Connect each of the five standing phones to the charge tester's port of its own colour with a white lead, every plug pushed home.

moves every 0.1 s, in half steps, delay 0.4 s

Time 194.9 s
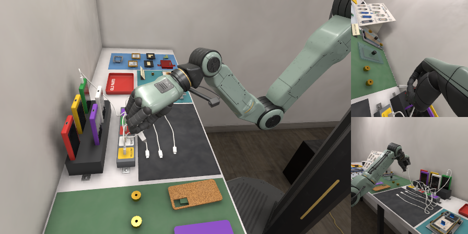C537 R484594351458590489433461437000t521548628i525563632m508554575r486552567e593604399

R545590483482524472500
R531580487490516481500
R516560490t503509496i503488492
R505536494t502506498i502491494
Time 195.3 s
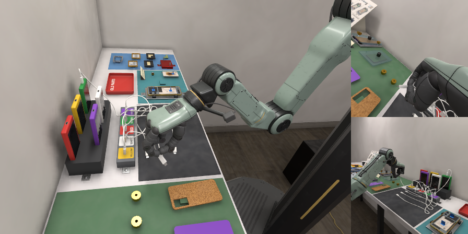C537 R500614344487596477406480471000t521548628i525563632m508554575r486552567e603608400

R503516497t502504498i502493495
R501504498
hold
hold
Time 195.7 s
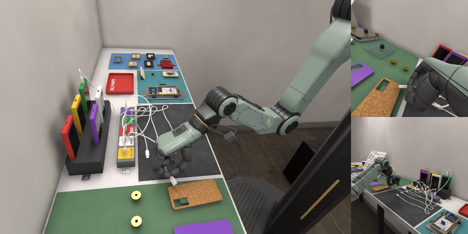C537 R505627342493596473403487478000t521548628i525563632m508554575r486552567e609610401

R501498498
R503496497
R504498495
R502500494
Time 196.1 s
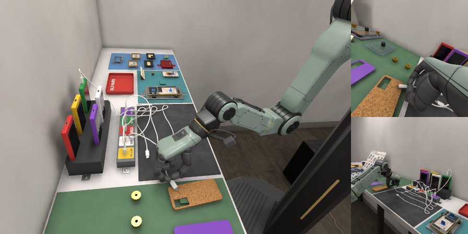C537 R505628342493596473403487478000t522547628i526563632m508554575r486552567e610610401

hold
R500502500
hold
hold
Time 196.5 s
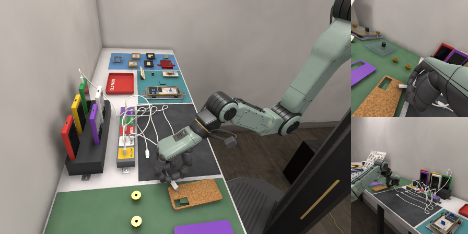C537 R506628341493596473403487478000t522547628i526563632m508554575r486552567e610610401

hold
hold
Rt501503499i500496496m500500502r500499502
Rt501496500i500504497m500499507r500497507
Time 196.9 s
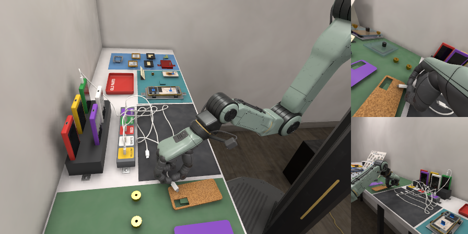C537 R506628340493596473403487478000t522547628i526563632m508554575r486552567e610610401

Rt501490501i499511498m500499513r500498507
Rt500489502i498513500r500497509
Rt500493501i498509501m499500507r500499507
Rr500499505
Rm500500501
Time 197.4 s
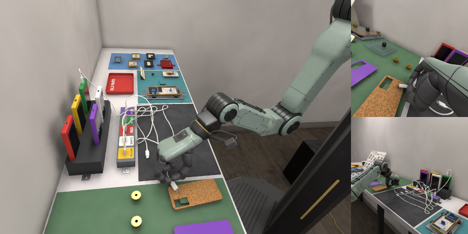C537 R506628341493596473403487478000t522546628i526565630m508553580r487550571e610610401

hold
hold
hold
hold
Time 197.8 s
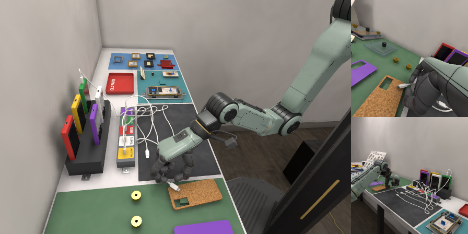C537 R506628341493596473403487478008t522537629i524576631m508553589r487548579e610610401

hold
R500500500494490495500
R499502502488476490500
R497506500483470486500
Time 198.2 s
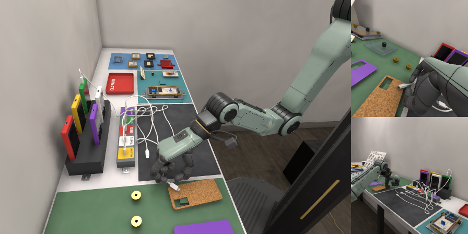C537 R506628341493596473403487478008t522537629i524576631m508553589r487548580e610610401

R499512502483468483500
R499512502484468484500
R500512500485470487500
R498508499489480491500
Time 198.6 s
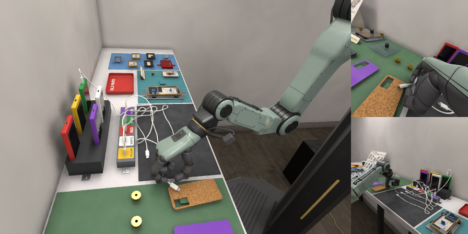C537 R506628340501594467406490468008t522537629i524576631m508553589r487548580e606609402

R499504502
R500500500498500499500
hold
hold
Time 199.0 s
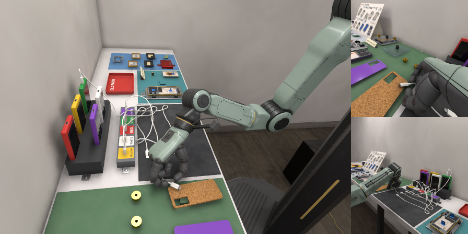C537 R507631340520589459415495448008t522537629i524576631m508553589r487548580e598607403

hold
hold
hold
R502500501
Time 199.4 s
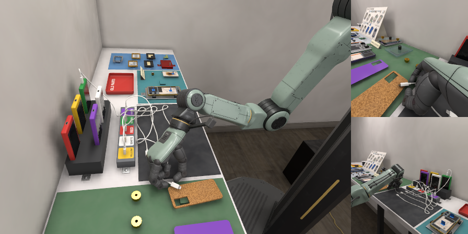C537 R506631340521588458415495447008t522537629i524576631m508553589r487548580e598607403

hold
hold
hold
hold
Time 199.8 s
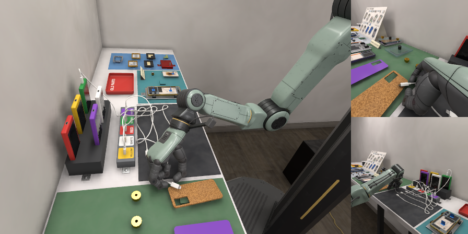C537 R506631340521588458415495447008t522537629i524576631m508553589r487548580e598607403

hold
hold
R495502496502490494500t500503500i500497500
R492502494506478487500t500505500i500495500
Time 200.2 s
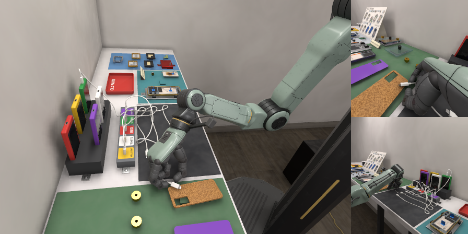C537 R507631340521588458415495447008t522537629i524576631m508553589r487548580e598607403

R489502494506476484500i501495500
R489502494504478485500t500503500i501495500
R495500496504486493500t500502500i501495500
Rt500502500i500495500
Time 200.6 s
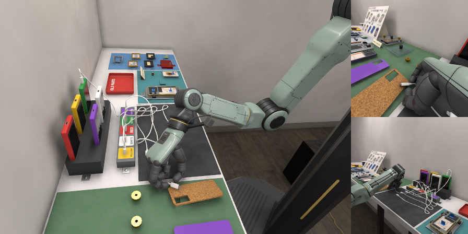C537 R506631339529588462420500440004t522539629i524573631m508553589r487548580e592605402

Rt500503500i500495500
Rt500504500i501495500
Rt500499500i501494499
Rt500501499i500498499
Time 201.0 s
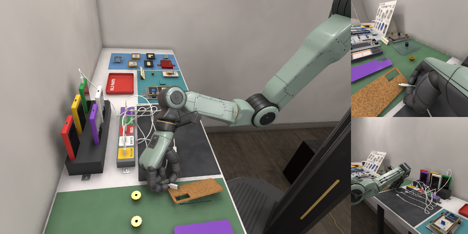C537 R505632339538586467427507432000t522543629i525567631m508553589r487548580e585601400

Rt500504497i500496497m500500498r500500498
Rt501507497i501496497m500500496r500500496
hold
Rt501505498i501497498m500500496r500500496
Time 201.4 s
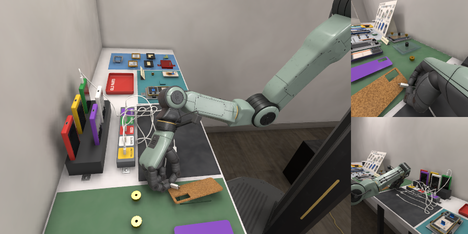C537 R505632339538586467427507432000t522543629i525563631m508553589r487548580e585601400

Rt501504499i500497499m500500496r500500497
Rm500500496r500500497
R500498500t501504498i501496498m500500497r500501498
R500496500t501507497i501494497m500500497r500501498
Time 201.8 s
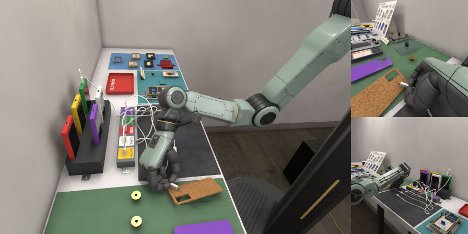C537 R505632339538586467427507432000t522544629i525563631m508553585r487548575e585601400

R500494500m500500497r500501497
R500492500m500500497r500501497
R500490500m500501497
Ri501493496r500501498
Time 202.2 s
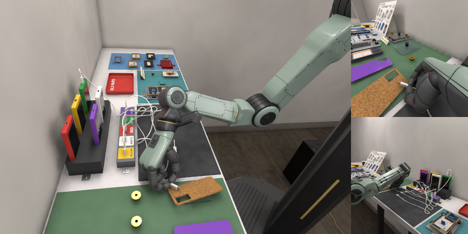C537 R505631339538586467427507432000t522544629i525563631m508553581r487549572e585601400

R500498500
hold
hold
R497476503503500500500
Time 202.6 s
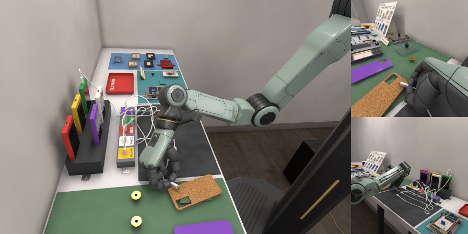C537 R505630339538586467427507432000t522545629i525563631m508554577r487550569e584601400

R492452509507502504500
R481426513521506512500t501508496m500500499r500501499
R471410513533510519500t502509495i502492495
R459404513544512526500t502511494i502490494
R450410513550514528500t502513494i502489493
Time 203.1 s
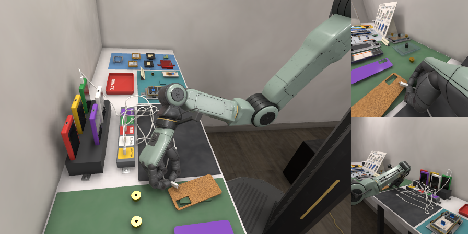C537 R505626339538587468426507433000t522545629i525563631m508554577r486551568e583600400

R446420515551516529500t502514493i503487492
R446430518551516529500t502515492
R446438518553514530500i500488492
R448442519553514530500
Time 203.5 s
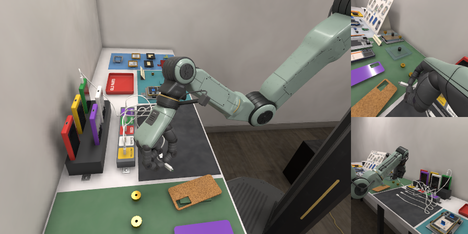C537 R497608344521597491420512442000t522545629i525563631m508554576r486552567e575593392

R447448521553516530500
R444454527554516532500
R442456530559516533500
R441460534560516534500
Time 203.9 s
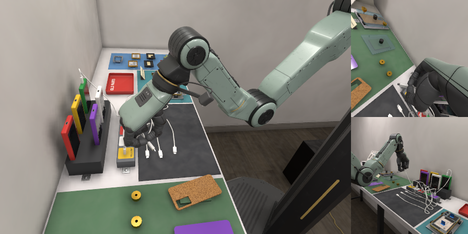C537 R484593349501596527411513457000t521547629i525562630m508554576r486552567e569585379

R438466537559516535500
R436474543559516535500
R436482546557514531500
R436496543547510525500
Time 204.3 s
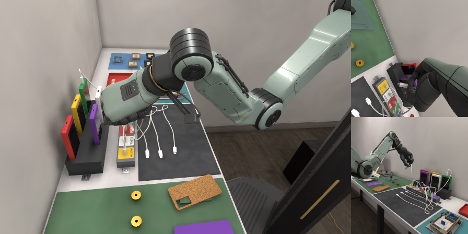C537 R471582357487576564404506473000t521547629i525562630m508554576r486552567e568579370

R434508542536506522500
R442518535524504515500
R457524524
R474520512
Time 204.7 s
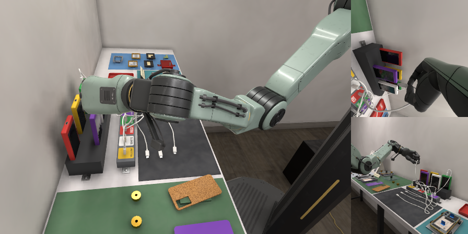C537 R457575368483540590401492485000t521547629i525562630m508554576r486552567e565575368

R489514504
R497506500t503511494i502489493
R500504500t503507496i502493496
Rt502506497i501494497
